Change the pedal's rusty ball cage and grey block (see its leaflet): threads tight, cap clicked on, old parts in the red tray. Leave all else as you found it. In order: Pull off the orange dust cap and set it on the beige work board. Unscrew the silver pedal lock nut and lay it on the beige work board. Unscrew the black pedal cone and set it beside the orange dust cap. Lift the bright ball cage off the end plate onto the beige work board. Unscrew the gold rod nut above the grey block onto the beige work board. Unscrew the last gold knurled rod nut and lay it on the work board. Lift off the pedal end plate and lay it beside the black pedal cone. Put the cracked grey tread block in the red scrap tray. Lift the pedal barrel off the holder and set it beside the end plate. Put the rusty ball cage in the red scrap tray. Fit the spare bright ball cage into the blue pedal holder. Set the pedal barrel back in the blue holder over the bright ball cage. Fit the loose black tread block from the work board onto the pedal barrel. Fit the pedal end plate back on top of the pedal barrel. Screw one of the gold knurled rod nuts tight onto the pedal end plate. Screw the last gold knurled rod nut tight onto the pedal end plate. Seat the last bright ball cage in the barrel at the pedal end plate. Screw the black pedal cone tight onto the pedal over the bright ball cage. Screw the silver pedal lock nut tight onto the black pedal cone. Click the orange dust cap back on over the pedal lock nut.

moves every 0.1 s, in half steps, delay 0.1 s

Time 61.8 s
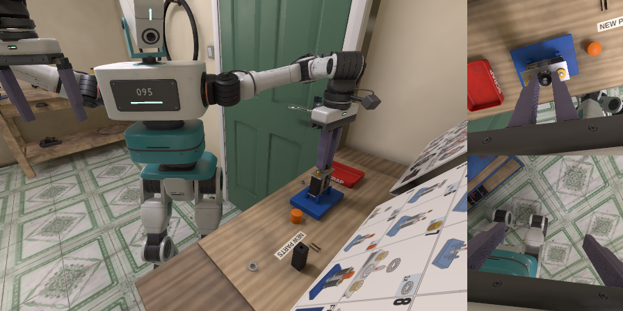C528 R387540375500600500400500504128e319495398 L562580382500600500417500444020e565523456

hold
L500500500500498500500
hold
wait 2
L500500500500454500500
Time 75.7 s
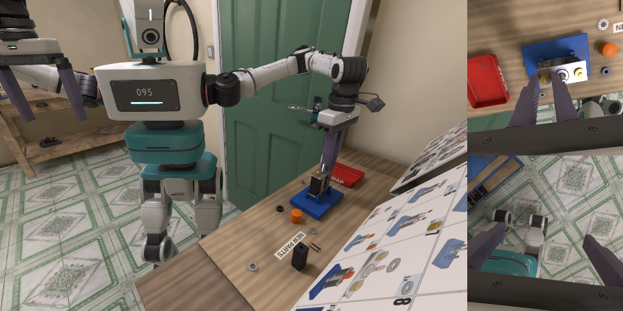C528 R387540375500600500400500504128e319495398 L567584387500600500421500439016e561516462

hold
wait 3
L500500500500498500500
L500500500500488500500
L500500500500450500500
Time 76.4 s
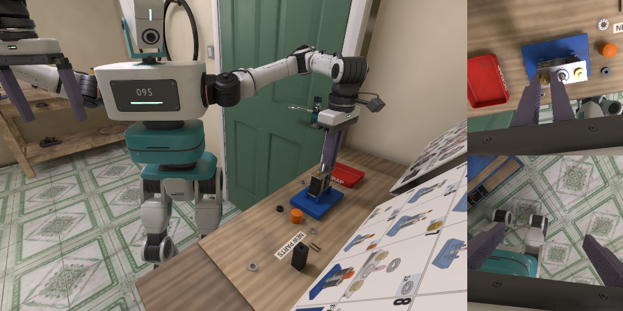C528 R387540375500600500400500504128e319495398 L567584387500600500423500436016e561516462

L500500500500410500500e499494502
L500500500498392499500
L500500500500390500500
L501500498500390500500
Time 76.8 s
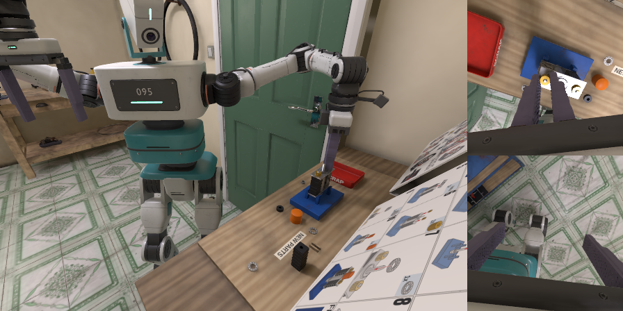C528 R387540375500600500400500504128e319495398 L567584387500600500486500401016e561513462

L500500500500388500500
L500500500500388500500
L500500500500390500500
L500500500500390500500
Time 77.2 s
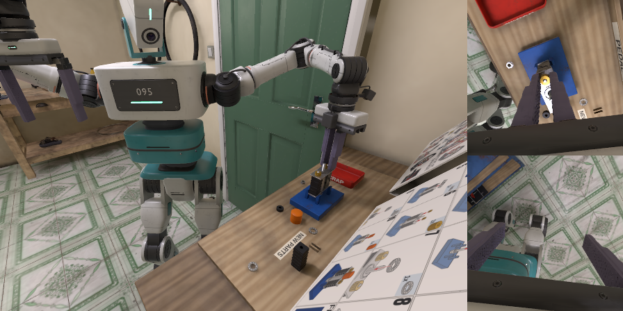C528 R387540375500600500400500504128e319495398 L567584387500600500564500424016e559509461

L500500500500390500500
L500500500500390500500e495486496
L500500500500390500500
L500500500500390500500
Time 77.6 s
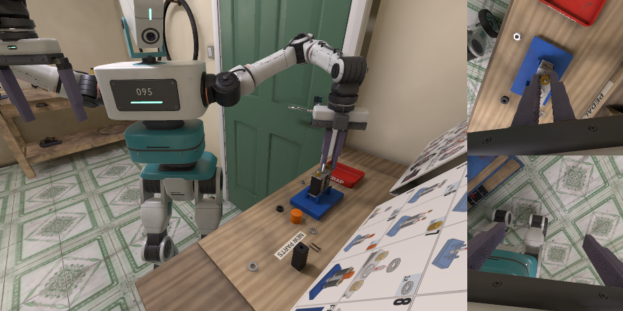C528 R387540375500600500400500504128e319495398 L567583387500600500600500496016e558506461

L500500500500390500500
L500500500502388501500
L500500500502388501500
L500500500500390500500
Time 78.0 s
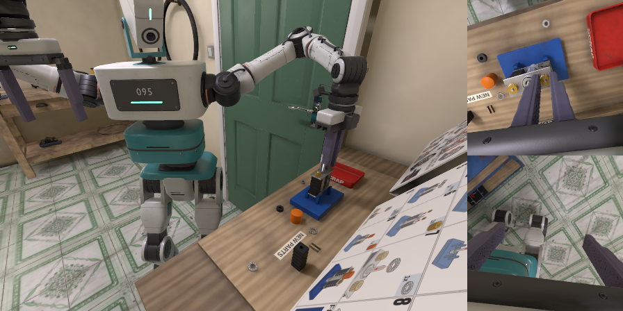C528 R387540375500600500400500504128e319495398 L567583387500600500570500572016e556500459

L500500500500390500500
L500500500500390500500
L500500500500390500500
L500500500500390500500
